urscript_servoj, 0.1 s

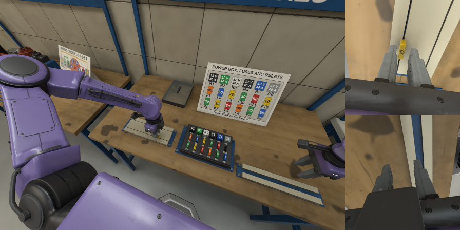R joints 159 56 5 112 -45 -73 132, 443 -387 115, 0 0 -100, -100 -4 0, 38. L joints 134 53 31 128 -63 -68 -10, 396 236 60, 0 0 -100, 100 4 0, 22. Torso joints 733. Base. Head 22 51. Camera 120 29 623, 58 24 -78, 38 -92 0
servoj([2.7709, 0.9855, 0.0890, 1.9620, -0.7907, -1.2788, 2.3072]) # right
rq_move(152) # right
servoj([2.3402, 0.9178, 0.5333, 2.2267, -1.0915, -1.1908, -0.1726]) # left
rq_move(196) # left
set_torso([0.733])
set_base([0.000, 0.000, 0.0000])
set_head([0.3923, 0.8884])

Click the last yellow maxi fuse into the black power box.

servoj([2.3162, 0.9088, 0.5313, 2.2204, -1.1164, -1.1697, -0.1697]) # left
set_base([0.000, 0.000, -0.0001])
